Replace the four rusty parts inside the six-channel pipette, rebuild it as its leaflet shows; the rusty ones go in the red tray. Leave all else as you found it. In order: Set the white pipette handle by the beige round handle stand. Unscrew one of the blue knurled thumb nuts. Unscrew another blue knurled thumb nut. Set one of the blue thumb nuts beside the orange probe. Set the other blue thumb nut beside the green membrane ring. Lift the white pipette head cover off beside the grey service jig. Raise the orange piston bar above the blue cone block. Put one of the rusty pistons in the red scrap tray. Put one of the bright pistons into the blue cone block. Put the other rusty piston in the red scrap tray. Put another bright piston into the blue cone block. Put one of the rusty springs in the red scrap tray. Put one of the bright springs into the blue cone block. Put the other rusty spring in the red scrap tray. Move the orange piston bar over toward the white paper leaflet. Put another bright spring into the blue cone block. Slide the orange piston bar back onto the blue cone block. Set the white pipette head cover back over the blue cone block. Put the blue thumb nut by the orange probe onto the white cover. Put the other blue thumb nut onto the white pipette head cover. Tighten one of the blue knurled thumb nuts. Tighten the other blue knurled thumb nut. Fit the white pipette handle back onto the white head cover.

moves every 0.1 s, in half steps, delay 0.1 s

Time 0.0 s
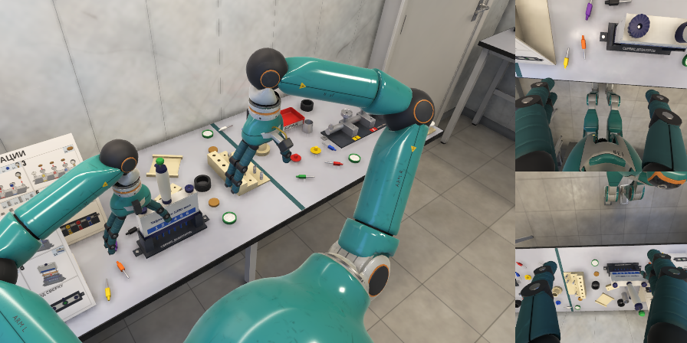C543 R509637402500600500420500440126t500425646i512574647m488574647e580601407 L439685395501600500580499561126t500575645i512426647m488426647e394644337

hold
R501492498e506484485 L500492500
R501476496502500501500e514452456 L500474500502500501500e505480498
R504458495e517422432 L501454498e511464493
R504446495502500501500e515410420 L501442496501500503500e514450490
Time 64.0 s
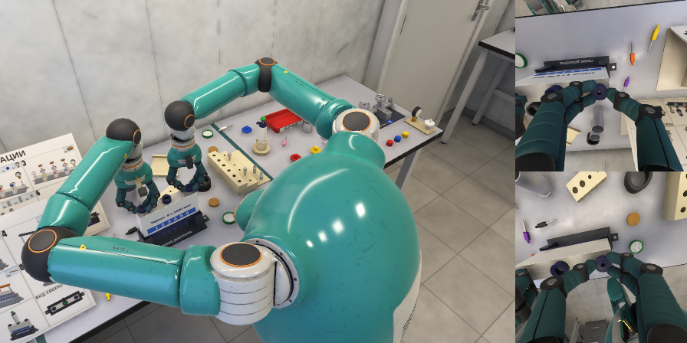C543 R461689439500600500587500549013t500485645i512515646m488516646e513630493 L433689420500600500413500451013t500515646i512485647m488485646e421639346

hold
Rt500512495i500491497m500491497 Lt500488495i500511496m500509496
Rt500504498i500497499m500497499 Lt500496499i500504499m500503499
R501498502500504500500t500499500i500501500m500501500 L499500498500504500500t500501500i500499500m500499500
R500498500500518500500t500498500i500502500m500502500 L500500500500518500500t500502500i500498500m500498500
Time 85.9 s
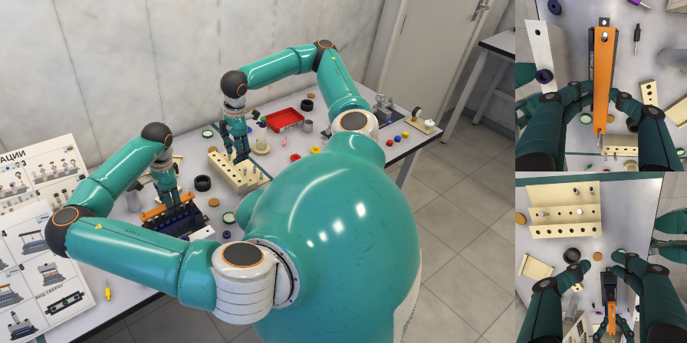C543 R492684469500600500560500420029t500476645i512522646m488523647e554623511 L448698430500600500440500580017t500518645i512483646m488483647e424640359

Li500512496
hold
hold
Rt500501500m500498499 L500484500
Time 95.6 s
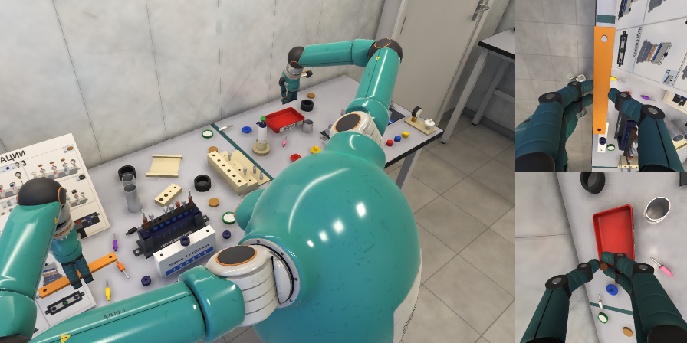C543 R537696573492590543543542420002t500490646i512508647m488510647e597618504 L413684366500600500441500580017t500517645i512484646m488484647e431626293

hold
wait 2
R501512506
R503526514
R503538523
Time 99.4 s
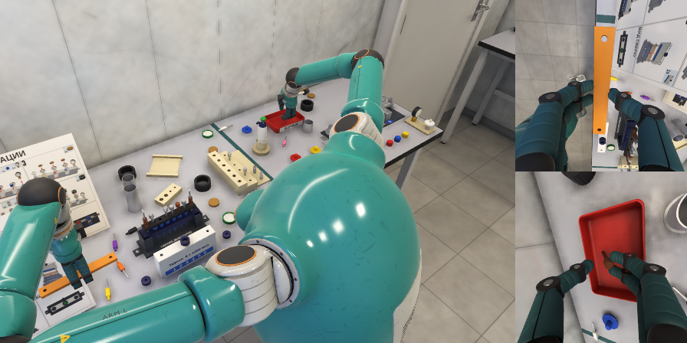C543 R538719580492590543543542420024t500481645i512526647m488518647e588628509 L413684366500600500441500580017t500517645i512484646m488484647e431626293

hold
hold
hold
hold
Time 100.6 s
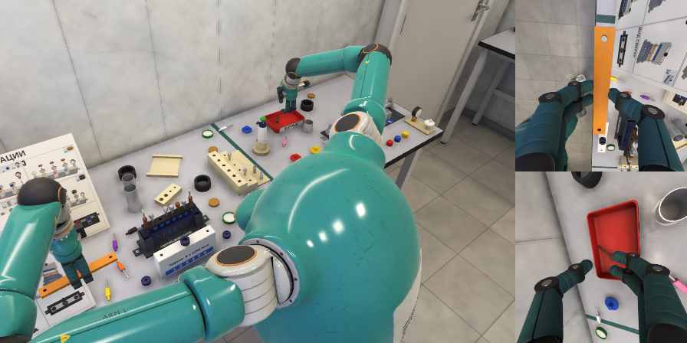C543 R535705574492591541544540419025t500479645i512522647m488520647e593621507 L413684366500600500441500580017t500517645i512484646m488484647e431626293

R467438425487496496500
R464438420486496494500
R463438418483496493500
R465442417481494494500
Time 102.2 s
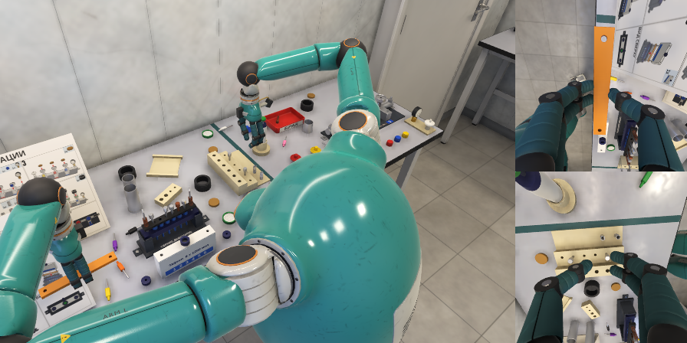C543 R502696496505600495559493419025t500479645i512521647m488520647e572622511 L413684366500600499441500580016t500518645i512484646m488484646e431626293

R485536470
R493534486
R498520496
hold
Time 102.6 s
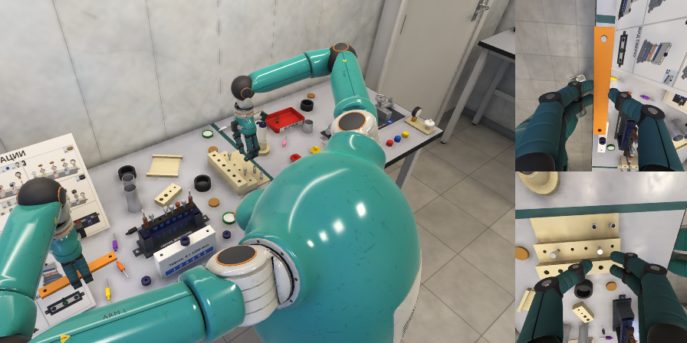C543 R500702491505600493559491420025t500479645i512521647m488520647e568626512 L413684366500600500441500580016t500518645i512484646m488484646e431625293

hold
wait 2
R498514501
R497530499
R497540499
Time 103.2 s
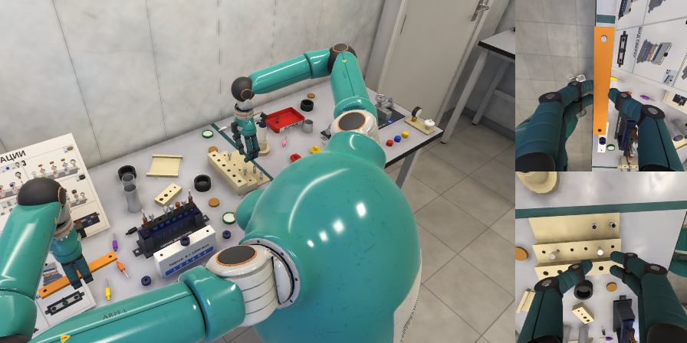C543 R500705491505600493559491420025t500479645i512521647m488520647e567627512 L413684366500600500441500580016t500518645i512484646m488484646e431625293

R498544501 Li500512495m500513495
R498544501
R500538500
R498530501
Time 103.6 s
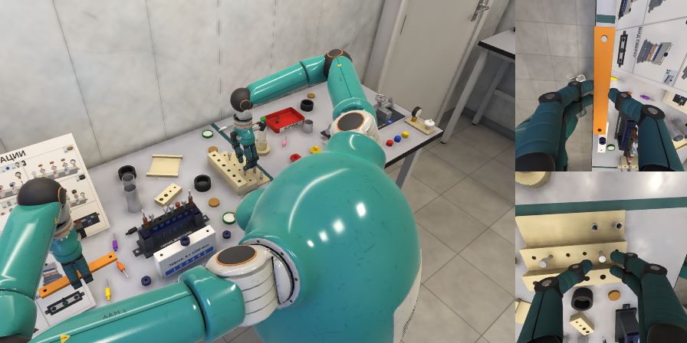C543 R500714491505600493559491420025t500479645i512521647m488520647e565632513 L413684366500600500441500580016t500518645i512484646m488484646e431626293

R500522500
R500512500
hold
hold
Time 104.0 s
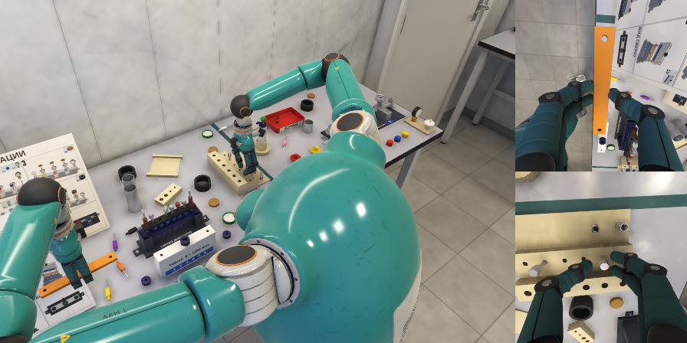C543 R499718491505600493559491420025t500479645i512521647m488520647e565634513 L413684366500600500441500580016t500518645i512484646m488484646e431625293

hold
Rt500505500i500494500m500494500
hold
Ri500494499
Rt500505500i500494499m500494499
Ri500494500m500494500
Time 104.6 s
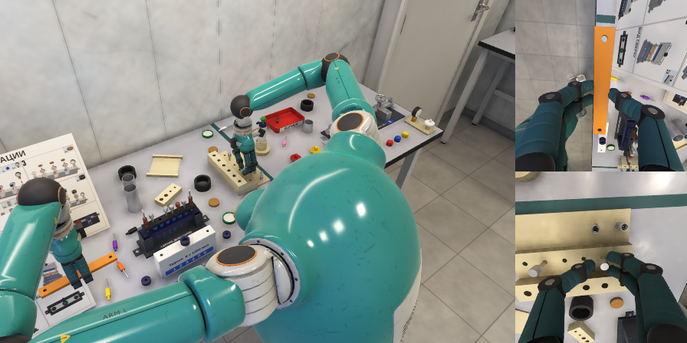C543 R499718491505600493559491420014t500483645i512515647m488515647e565634513 L413684366500600500441500580016t500518645i512484646m488484646e431625293

Rt500505500m500495500
Rt500505500i500495500m500495500
Rt500505500i500494500m500495500
Rt500501500i500499500m500499500
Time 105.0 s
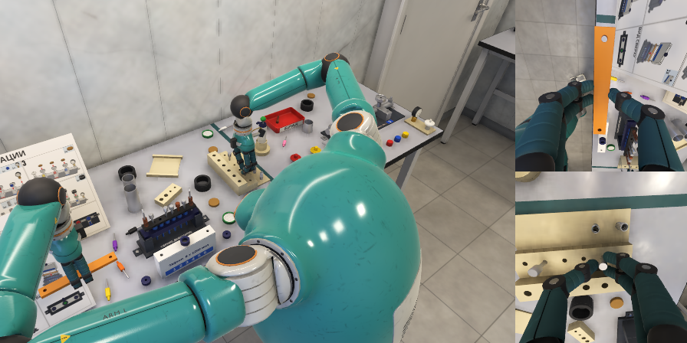C543 R499718491505600493559491420003t500489646i512510647m488508647e565634513 L413684366500600500441500580016t500518645i512484646m488484646e431625293

Rt500502499i500497499m500498499
hold
Rt500505498i500495498m500497499
hold
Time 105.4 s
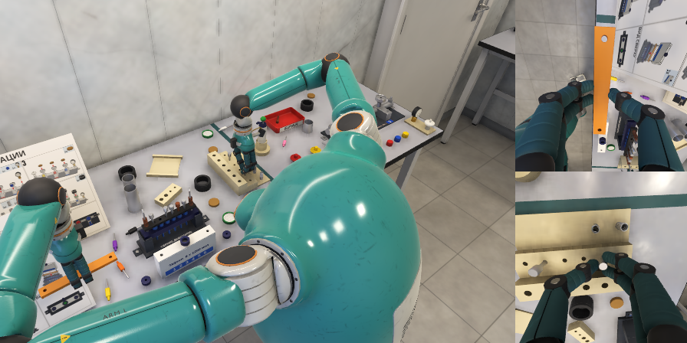C543 R499718491505600493559491420003t500489646i512509647m488508647e565634513 L413684366500600500441500580016t500518645i512484646m488484646e431625293

hold
R499484498e500486500
R498468496
R492452493
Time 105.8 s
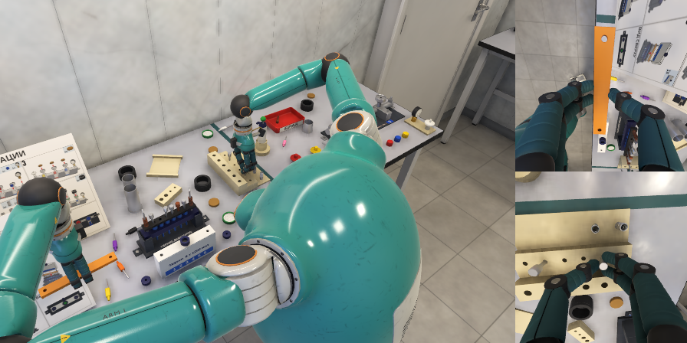C543 R499714491505600493559492420002t500489646i512509647m488508647e565631513 L413684366500600500441500580016t500518645i512484646m488484646e431626293

R487442487
R477432476
R466428463
R452432450
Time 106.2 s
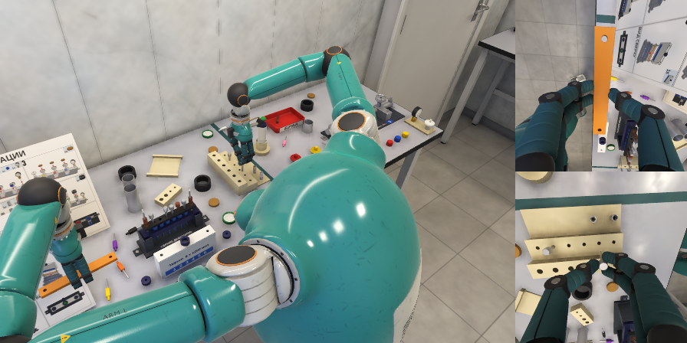C543 R495702487505600493559492420002t500489646i512509647m488507647e561627512 L413684366500600500441500580016t500518645i512484646m488484646e431626293

R444436443e436482492
R438440439e426478486
R437444438
R439446437
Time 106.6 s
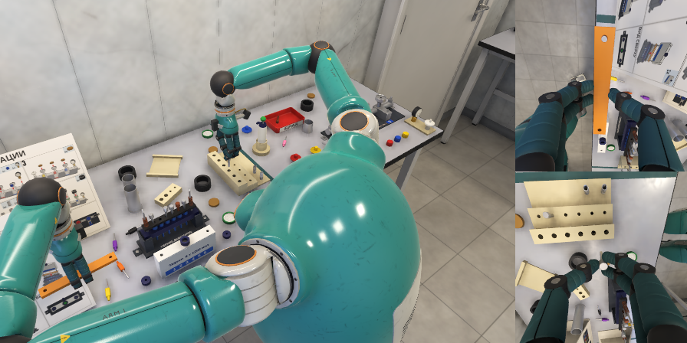C543 R483688475505600494559492420002t500489646i512509647m488507647e546622509 L413684366500600500441500580016t500518645i512484646m488484646e431625293

R439448437
R436446436498500501500
R436450436e424476460
R435462432e421478455
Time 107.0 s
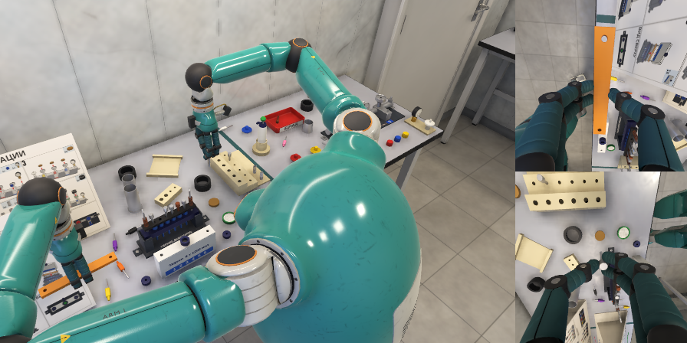C543 R467675459505600493559491420002t500489646i512509647m488507647e529618502 L413684366500600500441500580016t500518645i512484646m488484646e431626293

R430476428e419488447
R427490427e418498440
R427496427e423498436
R428510429e426506432
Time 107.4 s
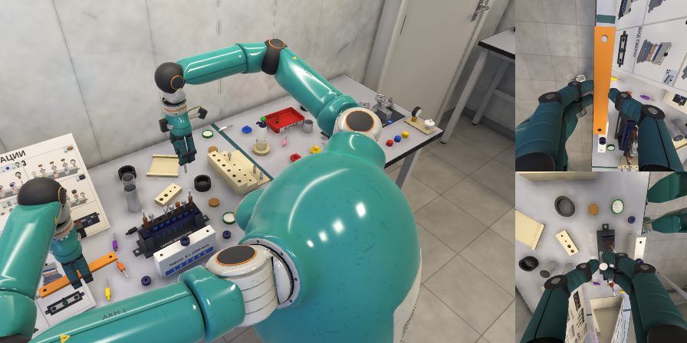C543 R454672445506600493559491420002t500489646i512509647m488507647e511617489 L412683366500600500440500580016t500518645i512484646m488484646e431626293

R429516430e434510430
R444534443e448518441
R461558457
R474566475
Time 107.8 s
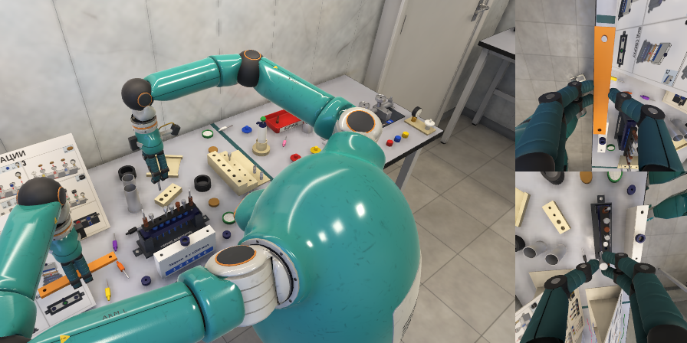C543 R440678431506600493559491420002t500489646i512509647m488507647e499621476 L412684366500600500441500580016t500518645i512484646m488484646e431626293

R485560488
R494548496
R499536498
R500520500
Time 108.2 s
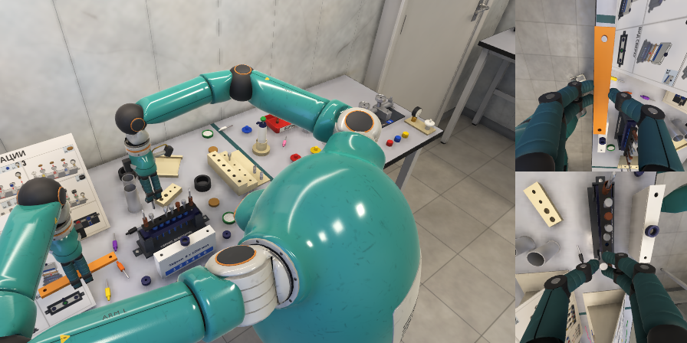C543 R437690428505600493559491420002t500489646i512509647m488507647e497628474 L413684366500600500441500580016t500518645i512484646m488484646e431626293

R500506500
hold
hold
hold
R507500496
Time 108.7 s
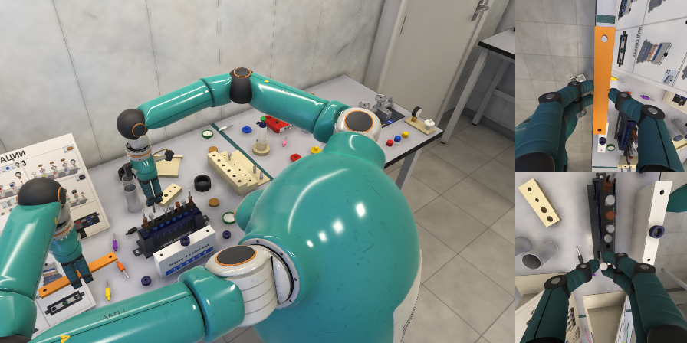C543 R437692428505600493559491420002t500489646i512509647m488507647e497628474 L413684366500600500441500580016t500518645i512484646m488484646e431626293

R515500490
R517502489
R515504490
R510512493
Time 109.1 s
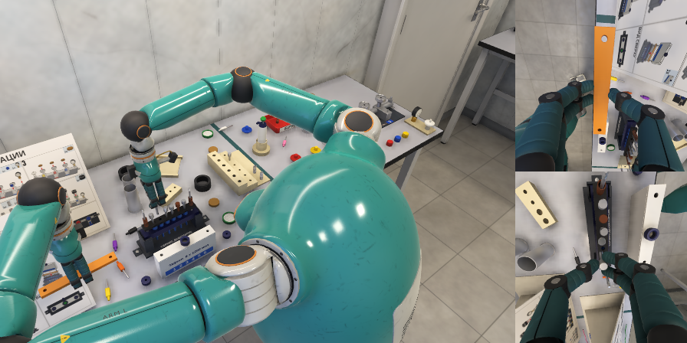C543 R441692426505600493559491420002t500489646i512509647m488507647e497628475 L413684366500600500441500580016t500518645i512484646m488484646e431626293

R504518496e499502498
R502520499501500497500
R500516500
R500516500500500500500
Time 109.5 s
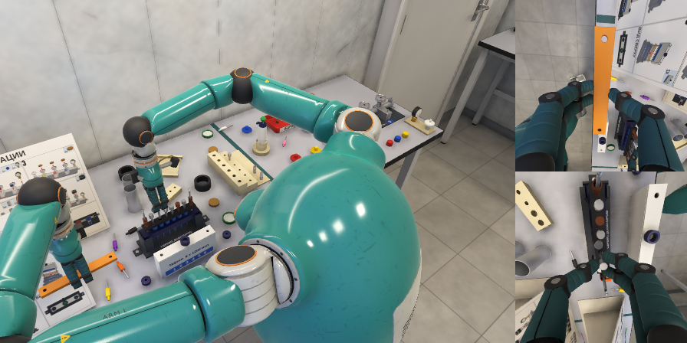C543 R441696425506600493559491420002t500489646i512509647m488507647e497629475 L413684366500600500441500580016t500518645i512484646m488484646e431626293

R500510500
R500504500
R500502500
hold
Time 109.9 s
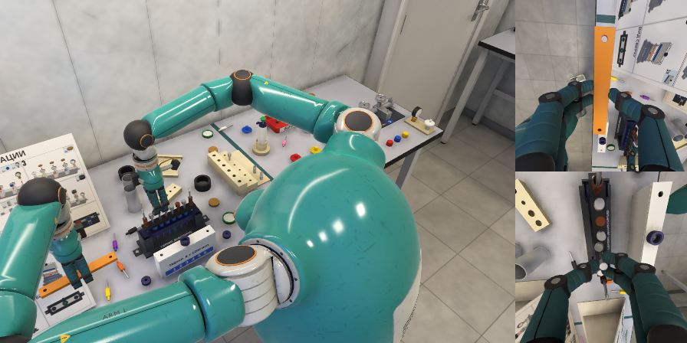C543 R441697425506600493559491420002t500489646i512509647m488507647e497630475 L413684366500600500441500580016t500518645i512484646m488484646e431626293

hold
hold
R500510500
R500520500
R500522500
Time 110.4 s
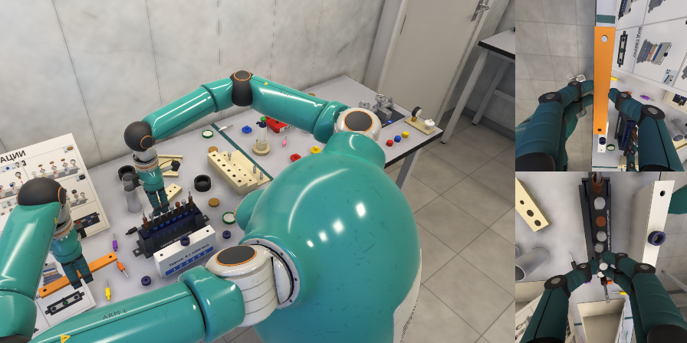C543 R441700425506600493559491420002t500489646i512509647m488507647e497632475 L413684366500600500441500580016t500518645i512484646m488484646e431626293

R500516500
hold
hold
R498502501t500503499
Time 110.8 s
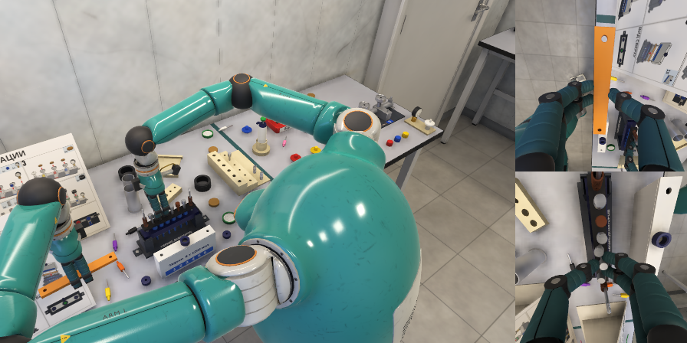C543 R441702425505600493559491420002t500489645i512509647m488507647e497633475 L413684366500600500441500580016t500518645i512484646m488484646e431626293

Rt500502500i500498500m500499500
Rt500499500i500501500m500501500
Rt500498500i500502500m500502500
R501500502t500497500i500503500m500503500
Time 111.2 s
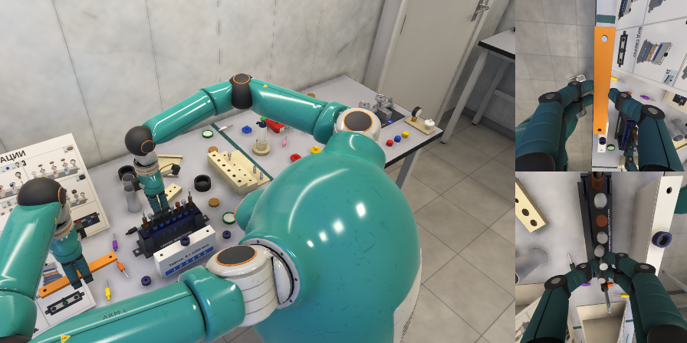C543 R441702425506600493559491420004t500488646i512510647m488508647e497633475 L413684366500600500441500580016t500518645i512484646m488484646e431626293

R500486500t500496500i500504500m500504500
R500470500t500492500i500509500m500511500
R502456499t500492500i500509500m500511500
R502446499m500508500
